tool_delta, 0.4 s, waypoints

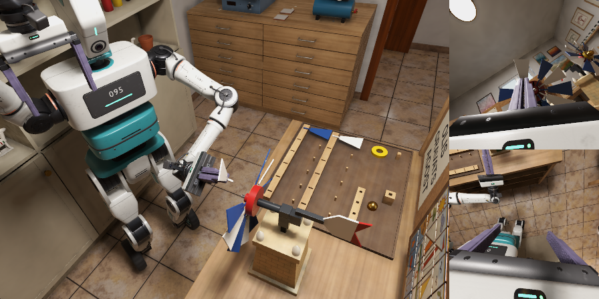R -408 371 597, 0 100 0, -75 0 -66, 128. L -51 602 524, 56 -56 -61, -41 46 -79, 4. Base. Camera 888, -5 69 72, 100 8 0

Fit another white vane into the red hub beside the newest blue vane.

R500500500500500500500 L496532562498512505496 B500500500
